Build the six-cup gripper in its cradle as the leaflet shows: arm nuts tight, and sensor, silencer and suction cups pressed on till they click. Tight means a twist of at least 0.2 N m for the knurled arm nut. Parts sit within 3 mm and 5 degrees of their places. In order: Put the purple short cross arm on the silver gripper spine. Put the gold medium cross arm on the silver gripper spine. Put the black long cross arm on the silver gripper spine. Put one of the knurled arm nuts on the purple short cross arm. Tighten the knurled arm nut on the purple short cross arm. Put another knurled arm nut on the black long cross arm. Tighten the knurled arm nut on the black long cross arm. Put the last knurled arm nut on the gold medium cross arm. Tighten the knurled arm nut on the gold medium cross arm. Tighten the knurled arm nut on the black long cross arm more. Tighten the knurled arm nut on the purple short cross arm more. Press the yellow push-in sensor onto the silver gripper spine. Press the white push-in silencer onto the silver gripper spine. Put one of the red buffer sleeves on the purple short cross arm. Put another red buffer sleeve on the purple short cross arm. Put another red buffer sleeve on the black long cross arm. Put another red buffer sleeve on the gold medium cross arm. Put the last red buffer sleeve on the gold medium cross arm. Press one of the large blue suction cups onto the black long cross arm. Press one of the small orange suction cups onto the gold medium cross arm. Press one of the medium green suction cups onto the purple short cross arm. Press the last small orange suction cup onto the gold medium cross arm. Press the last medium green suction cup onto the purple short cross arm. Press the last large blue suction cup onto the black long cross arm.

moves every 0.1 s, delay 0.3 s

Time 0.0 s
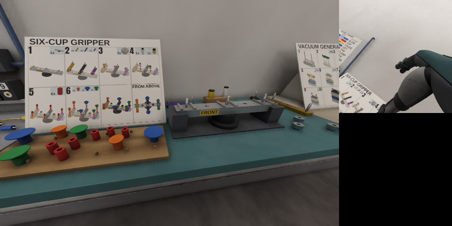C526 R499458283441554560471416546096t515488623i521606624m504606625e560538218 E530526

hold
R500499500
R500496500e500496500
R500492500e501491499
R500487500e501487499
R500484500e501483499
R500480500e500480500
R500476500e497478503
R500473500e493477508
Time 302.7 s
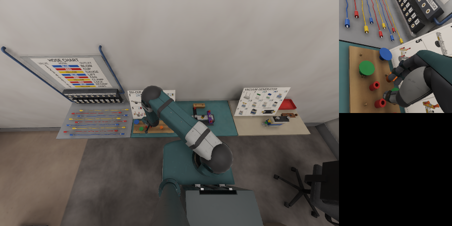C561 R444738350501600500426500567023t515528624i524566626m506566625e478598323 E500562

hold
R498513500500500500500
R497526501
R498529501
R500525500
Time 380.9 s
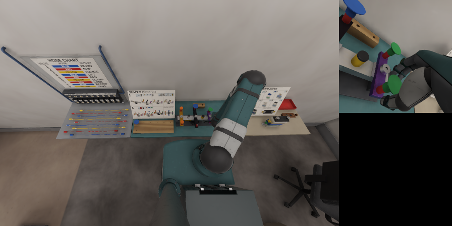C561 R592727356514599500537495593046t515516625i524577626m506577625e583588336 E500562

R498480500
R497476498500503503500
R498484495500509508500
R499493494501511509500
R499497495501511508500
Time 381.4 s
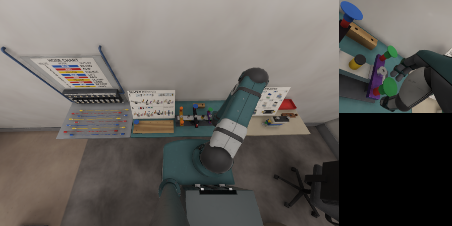C561 R592720356512599500539495592046t515516625i523577626m506577625e581581335 E500562

R497501493500508506500
R495504490
R494507490
R497509494
R499510498
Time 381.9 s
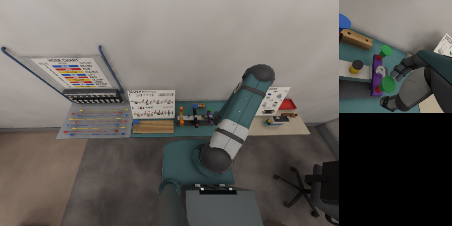C561 R590719352500600500553500585046t515516625i523577626m506577625e582579333 E500562

R500508500
R500509499
R500512499
R500513499i501501500
hold
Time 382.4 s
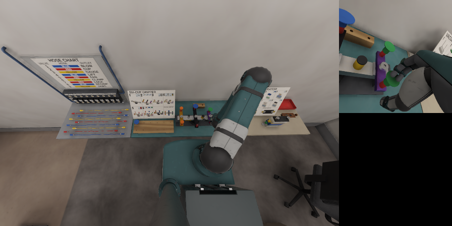C561 R589722351501600502553498585046t515516625i523577625m506577625e583582335 E500562

hold
R496500499496499502500t500495500i501509501m501509502
R489489499496497502500t500493500i501512501m500512502
R474483501498493501500i500509500m501511501
R457483500499488500500i499502500m500502500
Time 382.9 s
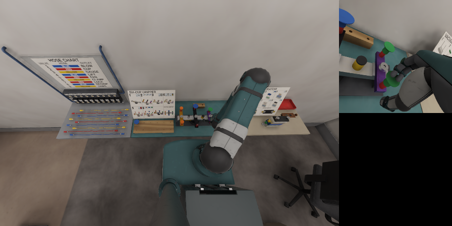C561 R588722351501600502553498585048t515515625i524579625m506578625e583582335 E500562

R447491500499485500500i499498500
R444498500499484501500m500497499
R444503500500484501500
R444505499500483501500
R443506499500482501500
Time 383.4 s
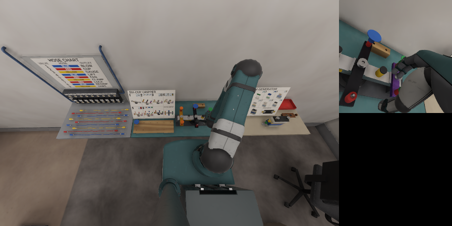C561 R567716351501600500533500594061t515509625i524585626m507586626e567577340 E500562

R442506499500482501500
R442507499500481501500
R443507500500481501500
R443507501500482501500
R442506501500482501500
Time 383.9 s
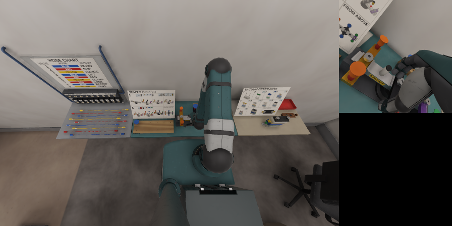C561 R538719350501600500501500600061t515509625i523585626m507585625e541581346 E500562

R442506502500483501500
R443506503501483501500
R443506503500484501500
R443506504500485501500
R443506505500486501500
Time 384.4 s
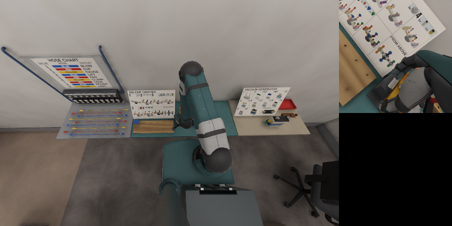C561 R508723351501600500468500595061t515509625i523585626m507585625e515584343 E500562

R443506505500487501500
R444506506500488501500
R444506506500489501500
R444506507500490501500
R445506507500491500500
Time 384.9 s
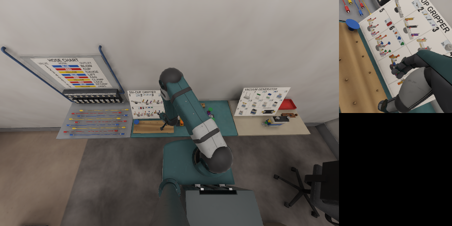C561 R479726354501600500445500584061t515509625i523585626m507585625e496585334 E500562

R446507506500492500500
R446508506500492501500
R446509506500493501500
R446510506500493501500
R447512505500493501500
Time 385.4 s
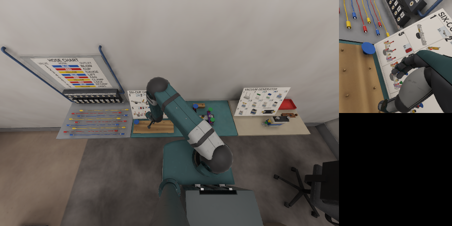C561 R449730358501600500432501573061t515509625i523585626m507585625e484591327 E500562

R449514504500494500500
R457514503500495501500
R466513502501496501500
R481508501
hold
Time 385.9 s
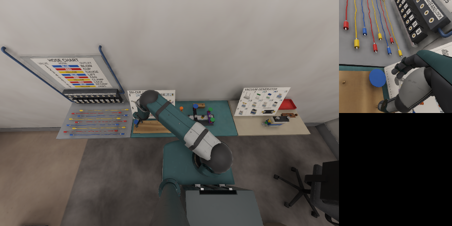C561 R422737361501600499424501565061t515509625i523585626m507585625e475605321 E500562

hold
hold
R501513500
R501526500
R501530500
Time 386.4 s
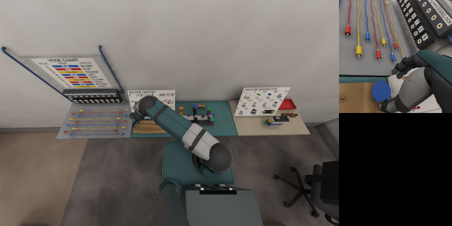C561 R417739362500600500423500563061t515509625i523585626m507585625e474609320 E500562

R501525500
R501515500
hold
hold
hold
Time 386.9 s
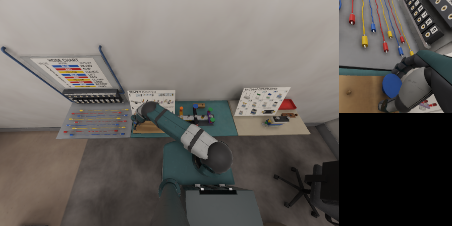C561 R417751362500600500423500563061t515509625i523585626m507585625e475621320 E500562

Rt500511500i500489500m500488500
hold
Rt500511500i500489500m500488500
Rt500510500i500494500m500495500
Rt500503500i500494500m500495500
Rt500500499i500498499m499500500
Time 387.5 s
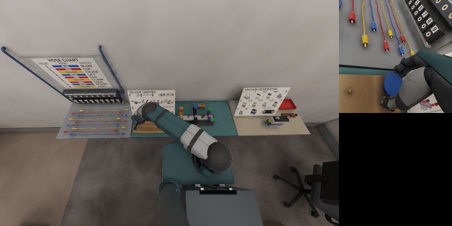C561 R417752362500600500423500563039t515519625i524574626m507573625e475621320 E500562

hold
hold
R503494500t501503500i500497500m500498500
R508482499500501500500
R520475498500502500500
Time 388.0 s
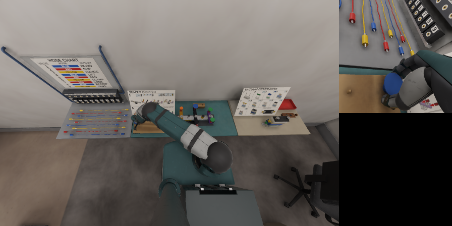C561 R417752362500600500423500563036t515520624i524571625m506571625e475621320 E500562

R535475496500504500500
R546478495500505500500
R550481495499506500500
R551484495499507499500
R552485495500507499500
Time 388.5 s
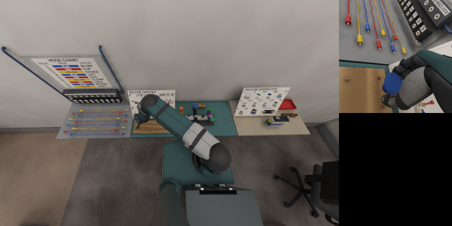C561 R431740360499600501426499567033t515521624i524570625m506569625e477605323 E500562

R552485496500507499500
R553485496500508499500
R553486496500509500500
R553486495500509500500
R553486496499510499500
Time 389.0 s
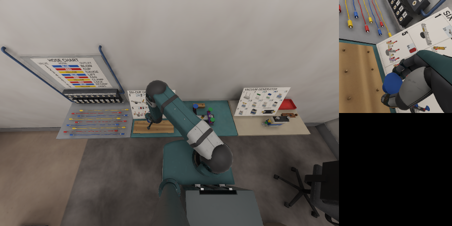C561 R459732357500600500436500577033t515521624i524570625m506569625e487591330 E500562

R552486496499510499500
R553486496500511500500
R553485496500512500500
R553486495500513499500
R553486496500513499500
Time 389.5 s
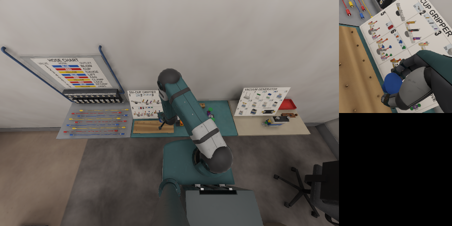C561 R486724354499600500452499588033t516521624i524570625m506569625e501583336 E500562

R553486496500514499500
R554486496500515499500
R554488495500516500500
R554490495500517500500
R555494495500517499500
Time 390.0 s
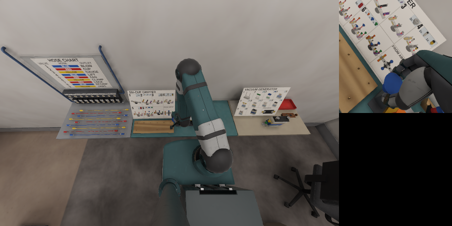C561 R514716351500600500475500597033t516521624i524570625m506569625e520577342 E500562

R556497496500518499500
R556502495500518499500
R554509495500518499500
R548515495500516500500
R539518496499513500500
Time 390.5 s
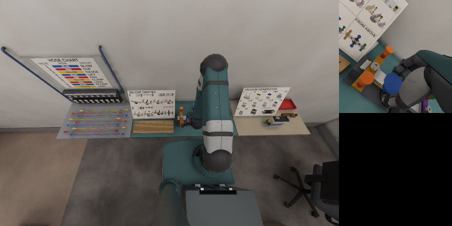C561 R542713348499600500508500600033t516521624i524570625m506569625e546576344 E500562

R526515498500508499500
R513508499500503499500
hold
hold
hold
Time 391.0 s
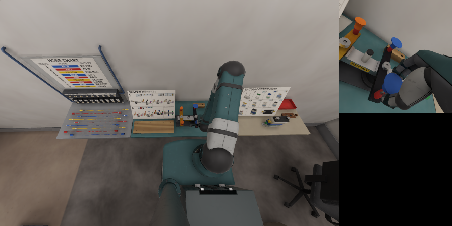C561 R558720346500600500527500596033t516521624i524570625m506569625e561583344 E500562

hold
R500501500499498498500
R499502500498495497500
R499503500497494497500
R500503500497494497500
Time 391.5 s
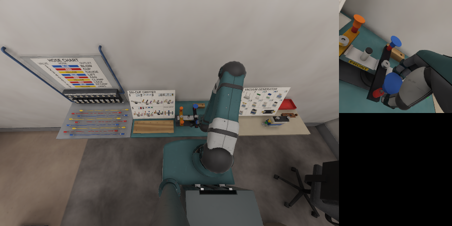C561 R559720346501600499526500597033t515521624i524570625m506569625e562583344 E500562

R500504500497494497500
R499506499497494497500
R499510499
R500513500
R500509500
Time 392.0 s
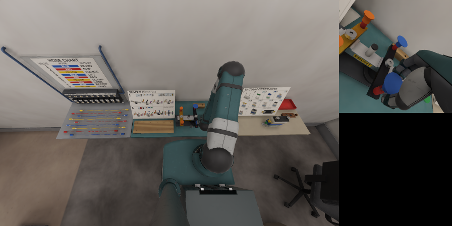C561 R559723346507600494515505599034t515521624i524570625m506569625e561584344 E500562

hold
hold
Ri500499500
Rt500501500
Rt500499500i500501500m500501500
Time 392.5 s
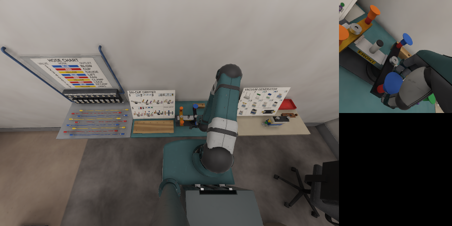C561 R559726346508600494514505599033t516521624i524570625m506569625e561588345 E500562

Rt500496500i500503500m500504500
Rt500494500i500505500m500506500
Rt500489500i500512500m500512500
Rt500493500i500509500m500510500
hold
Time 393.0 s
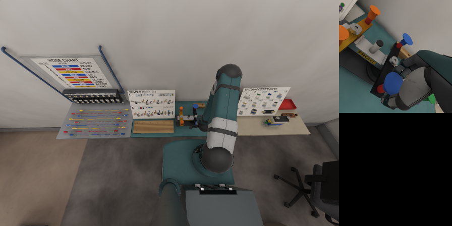C561 R559726346508600494514505599040t515518625i524574626m506572625e561588345 E500562

hold
hold
R500498501
R500489501
R499480500
R498481495502504502500
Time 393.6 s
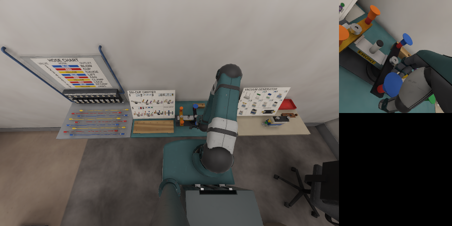C561 R559726346508600494514505599056t515511625i524582626m506582625e561587345 E500562

R498487491504509505500
R499494491504509505500
R499499491504507504500
R498503487502504502500
R497506484
